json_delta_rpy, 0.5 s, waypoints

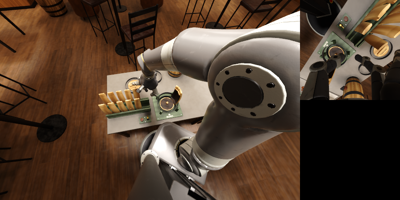R 297 353 304, 0 0 -100, 22 97 0, 29, tips 0 -27 175, 30 125 157, 0 25 178, -30 125 157. Base. Camera -6 185 918, 37 20 -91, 47 -88 0

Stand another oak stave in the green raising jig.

{"arm": {"position": {"x": -62.0, "y": 63.3, "z": -20.0}, "rotation": {"roll": 0.0, "pitch": 0.2, "yaw": -35.7}, "thumb": {"thumb_x": 0.0, "thumb_y": -0.6, "thumb_z": -0.1}, "index": {"index_x": 0.0, "index_y": 0.9, "index_z": -1.1}, "middle": {"middle_x": 0.0, "middle_y": -0.1, "middle_z": -0.1}, "ring": {"ring_x": 0.0, "ring_y": -0.6, "ring_z": 0.3}}, "base": {"forward": -0.2, "left": 0.0, "turn_left": 0.0}}
